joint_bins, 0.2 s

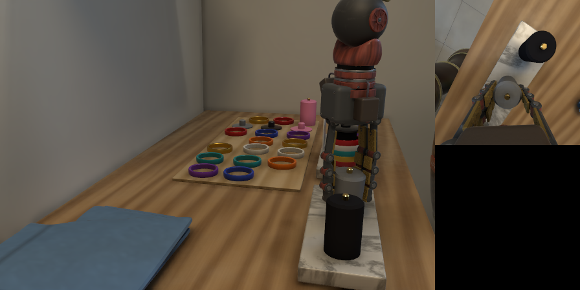R joints -36 17 39 100 -1 23 -82, 422 286 88, 1 0 -100, 88 48 1, 52. Torso joints 314. Base. Camera 506 1030 372, 17 -95 -27, -98 -18 -1

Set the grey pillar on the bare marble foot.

129 127 129 128 131 128 210 82 128 128 128 128
